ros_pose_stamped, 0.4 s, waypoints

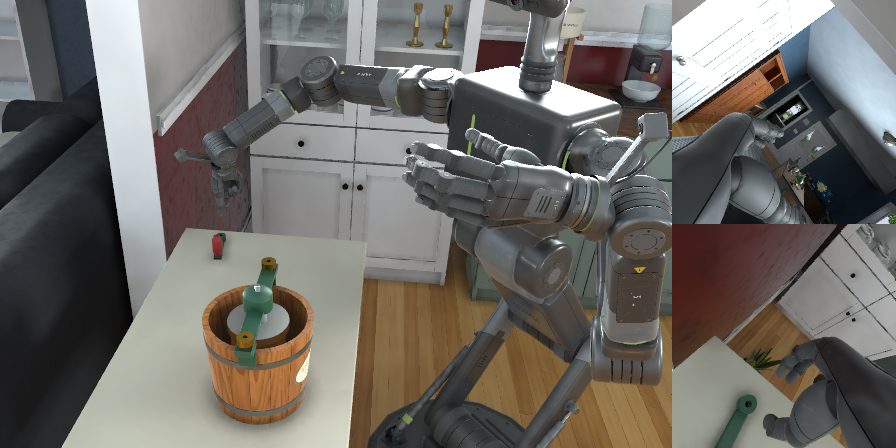R 354 -673 100, 7 13 -99, -51 -85 -14, 44, tips 15 17 124, 24 76 125, 6 77 126, -10 40 66, -21 39 59. L 503 301 680, 25 -96 16, -96 -27 -11, 96, tips 15 12 123, 21 -106 124, 4 -106 125, -13 -107 122, -28 -104 102. Base. Camera 990 786 964, -49 -71 -50, -83 55 4
right_pose: {position: {x: 0.3536, y: -0.6733, z: 0.1003}, orientation: {x: -0.961, y: 0.268, z: -0.016, w: 0.070}}
right_gripper: {position: 0.0441}
right_thumb: {thumb_x: 0.0153, thumb_y: 0.0172, thumb_z: 0.1242}
right_index: {index_x: 0.0242, index_y: 0.0760, index_z: 0.1252}
right_middle: {middle_x: 0.0062, middle_y: 0.0765, middle_z: 0.1255}
right_ring: {ring_x: -0.0100, ring_y: 0.0402, ring_z: 0.0660}
right_little: {little_x: -0.0214, little_y: 0.0387, little_z: 0.0592}
left_pose: {position: {x: 0.5035, y: 0.3005, z: 0.6798}, orientation: {x: 0.491, y: -0.424, z: 0.627, w: 0.432}}
left_gripper: {position: 0.0960}
left_thumb: {thumb_x: 0.0150, thumb_y: 0.0120, thumb_z: 0.1231}
left_index: {index_x: 0.0211, index_y: -0.1057, index_z: 0.1242}
left_middle: {middle_x: 0.0040, middle_y: -0.1062, middle_z: 0.1253}
left_ring: {ring_x: -0.0126, ring_y: -0.1069, ring_z: 0.1215}
left_little: {little_x: -0.0281, little_y: -0.1044, little_z: 0.1022}
base: {forward: 0.0000, left: 0.0000, turn_left: 0.000}

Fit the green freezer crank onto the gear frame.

right_pose: {position: {x: 0.3662, y: -0.6650, z: 0.0181}, orientation: {x: -0.962, y: 0.263, z: -0.019, w: 0.069}}
right_gripper: {position: 0.0443}
right_thumb: {thumb_x: 0.0155, thumb_y: 0.0170, thumb_z: 0.1242}
right_index: {index_x: 0.0242, index_y: 0.0761, index_z: 0.1251}
right_middle: {middle_x: 0.0062, middle_y: 0.0766, middle_z: 0.1255}
right_ring: {ring_x: -0.0101, ring_y: 0.0402, ring_z: 0.0661}
right_little: {little_x: -0.0211, little_y: 0.0385, little_z: 0.0586}
left_pose: {position: {x: 0.5037, y: 0.3007, z: 0.6797}, orientation: {x: 0.491, y: -0.424, z: 0.627, w: 0.432}}
base: {forward: 0.0000, left: 0.0001, turn_left: 0.000}
